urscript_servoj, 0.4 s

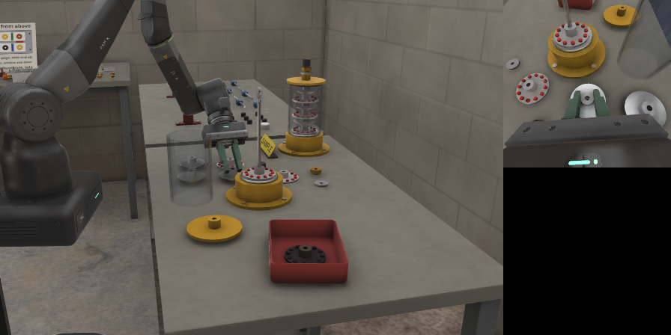R joints -40 53 99 -49 60 -30, 505 128 32, 22 -67 -71, -95 -31 0, 23. Torso joints 453. Base. Camera 527 -1110 475, 2 94 -34, 100 -2 0
servoj([-0.6982, 0.9298, 1.7310, -0.8626, 1.0418, -0.5251])
rq_move(202)
set_torso([0.453])
set_base([0.000, 0.000, 0.0000])

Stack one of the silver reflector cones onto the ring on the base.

servoj([-0.6992, 0.8750, 1.7339, -0.8402, 1.0760, -0.5691])
rq_move(229)
